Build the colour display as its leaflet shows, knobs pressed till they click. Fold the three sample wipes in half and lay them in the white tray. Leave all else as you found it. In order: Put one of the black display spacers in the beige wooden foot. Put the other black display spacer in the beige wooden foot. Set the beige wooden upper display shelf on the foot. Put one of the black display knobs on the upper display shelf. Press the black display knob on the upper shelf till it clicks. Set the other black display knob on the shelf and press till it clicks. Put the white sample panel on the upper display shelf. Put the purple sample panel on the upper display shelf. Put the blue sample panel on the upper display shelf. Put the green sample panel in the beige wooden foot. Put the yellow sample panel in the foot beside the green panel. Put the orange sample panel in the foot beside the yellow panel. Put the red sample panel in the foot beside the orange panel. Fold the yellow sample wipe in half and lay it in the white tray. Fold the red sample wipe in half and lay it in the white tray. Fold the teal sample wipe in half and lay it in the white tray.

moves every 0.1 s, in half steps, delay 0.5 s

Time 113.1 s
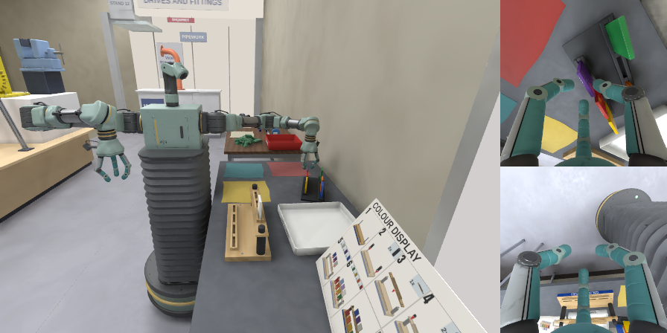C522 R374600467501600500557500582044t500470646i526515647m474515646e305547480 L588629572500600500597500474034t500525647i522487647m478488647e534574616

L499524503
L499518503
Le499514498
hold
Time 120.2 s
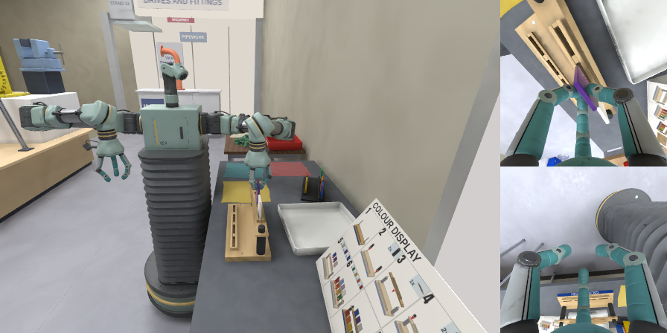C522 R374599467501600500557500582044t500470646i526515647m474515646e305546480 L511607460503600501600497505004t500513646i506494644m494494644e542564519

L497500503501500497500
L497502503502500495500
L497506503501500493500
L495506502501502493500
L495508504
L497510503500500496500
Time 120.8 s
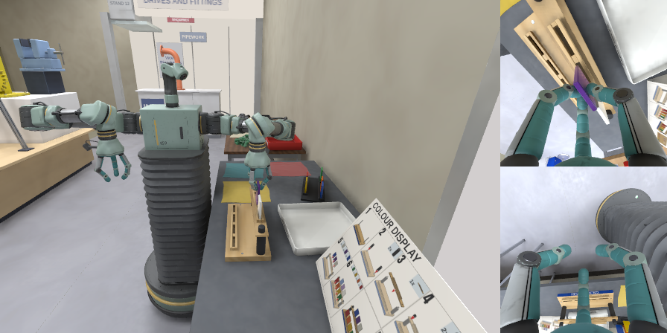C522 R374600466501600500557500582044t500470646i526515647m474515646e305546480 L511607459503600501600497505004t500513646i506494644m494494644e542564519

L499510503501500497500
L499510503
L498510501
L498510501
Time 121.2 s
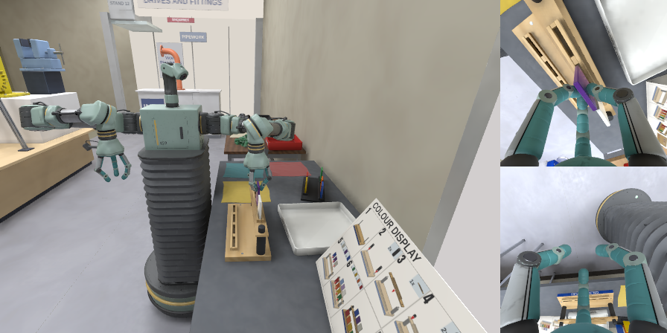C522 R374600466501600500557500582044t500470646i526515647m474515646e305546480 L511608460505600502600494505004t500513646i506494644m494494644e542564518

L496510502
L497508503
L497506503
L499504503
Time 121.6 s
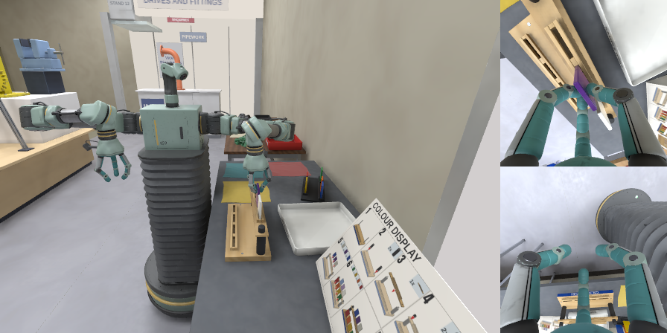C522 R374599467501600500557500582044t500470646i526515647m474515646e305546480 L511610460507600502600493504004t500513646i506494644m494494644e542565518

L499502503
hold
hold
Li492507495m508507495
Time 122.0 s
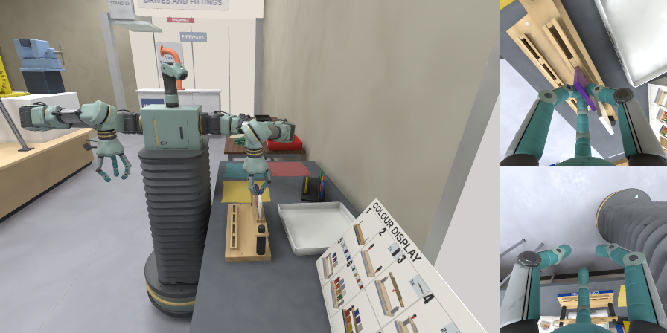C522 R374600466501600500557500582044t500470646i526515647m474515646e305546480 L511612460507600502600493504004t500513646i506494644m494494644e542566518

L498500501t500494496i497504497m503504497
Lt500503499i506499501m494499501
Lt500509501i513495503m487495503
L499500503t500509501i513494503m486494503
Lt500507501i510495502
Lt500502500i504498501m496498501
hold
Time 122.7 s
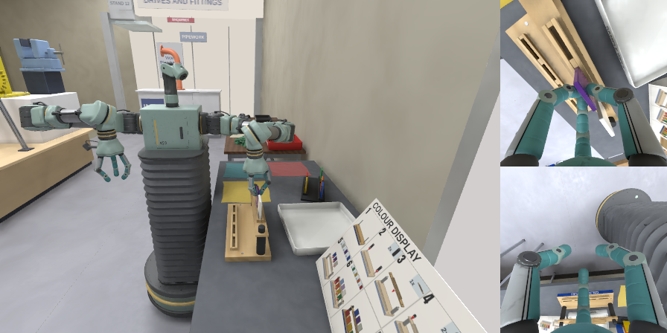C522 R374600467501600500557500582044t500470646i526515647m474515646e305546480 L511613460507600502600493504005t500513646i506494644m494494644e542566518

hold
Lm501500500
hold
hold
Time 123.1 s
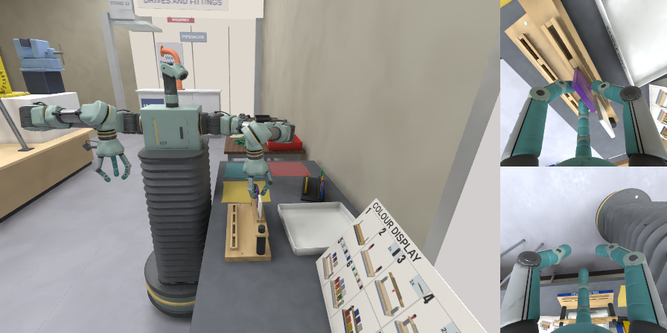C522 R374600466501600500557500582044t500470646i526515647m474515646e305546480 L511614460507600502600493504029t500523646i519489646m481489646e542566518

L496476502t500502500i501499500m498499500
L499454503
L507426510
L521412521498502501500i501500500
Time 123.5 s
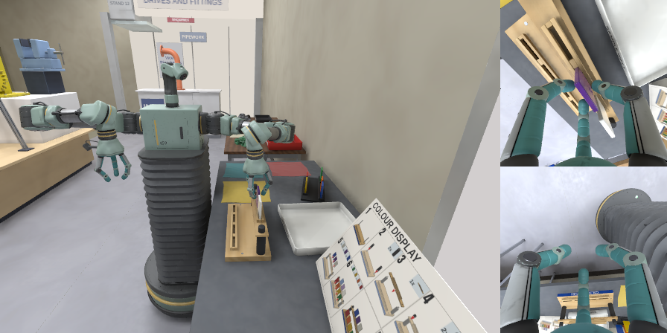C522 R374599467501600500557500582044t500470646i526515647m474515646e305546480 L511613460507600502600493504031t500523646i520488647m480488647e542566518

L549428541498504505500
L575454560499508507500
L593482574498508510500
L602496579497508508500
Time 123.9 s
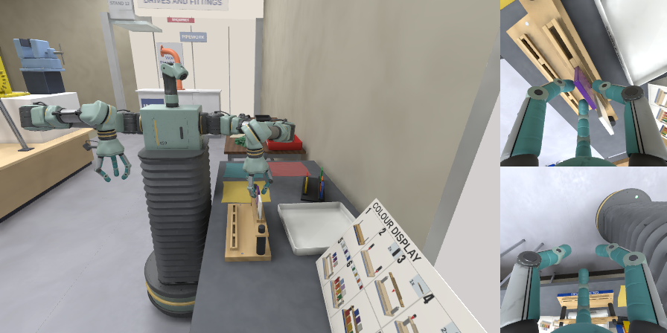C522 R374600466501600500557500582044t500470646i526515647m474515646e305546480 L511611460507600502600493504033t500524646i521488647m479488647e542565518

L602504581499508507500
L602508581498508505500
L602512581499510503500
L602516581499512503500
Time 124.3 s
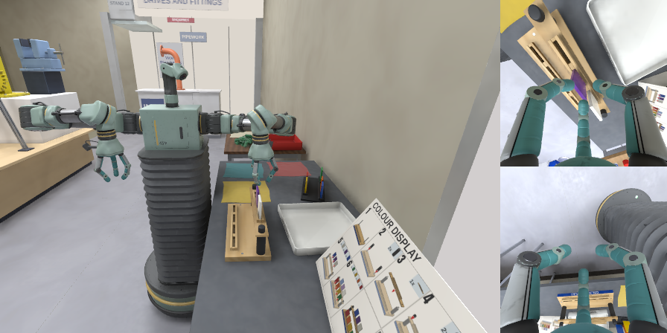C522 R374600466501600500557500582044t500470646i526515647m474515646e305546480 L517600464505600501600495502034t500525646i522488647m478487647e545560525

L602520579500514500500
L602522579500514500500
L602524579499512498500
L602524579499512498500
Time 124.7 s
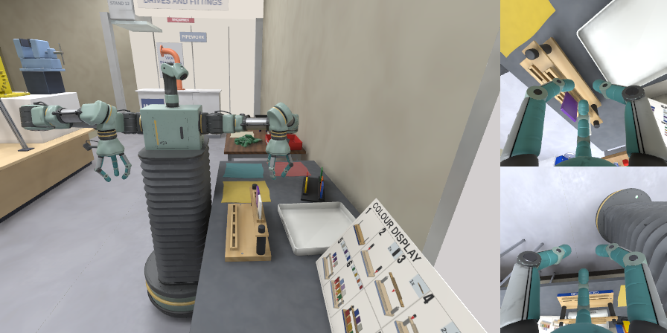C522 R374599467501600500557500582044t500470646i526515647m474515646e305546480 L533600477501600500600499498034t500525646i522488647m478487647e551561542

L602522579501512497500
L602522579502512499500
L602522579502510499500
L600524580500510500500
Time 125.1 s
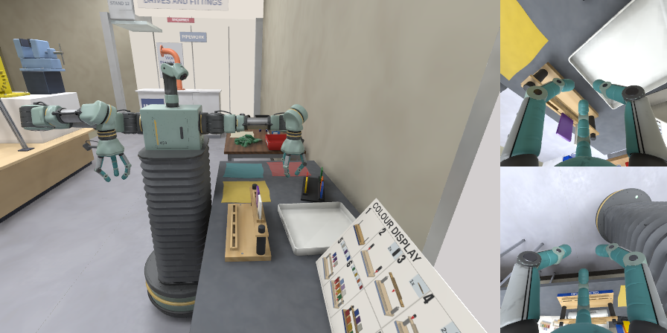C522 R374599467501600500557500582044t500470646i526515647m474515646e305547480 L552604491499600499599501490034t500525646i522488647m478487647e553565561

Re502498499 L600524580499510498500e495508537
L599526578499512498500
L598534576499512498500
L590544569499510498500
